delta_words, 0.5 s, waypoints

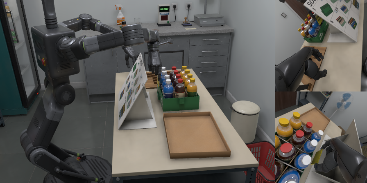R 94 568 1401, 2 99 10, 6 10 -99, 37, tips 15 12 125, 15 82 125, 6 45 63, -10 42 56, -22 42 51. L -64 617 1694, 0 100 0, -75 0 66, 40, tips 15 -19 124, 24 -74 126, 6 -74 125, -10 -41 66, -22 -39 59. Base. Camera 731, -2 43 90, 100 4 0

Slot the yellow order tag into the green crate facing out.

R right 2 down 40 near 1 tipaway 2 tipright 1 close 15t501512499i501489499m500500500r500499501l500500500 L near 1 tipaway 0t500500500m500500500r500500500l501500500 B500500500
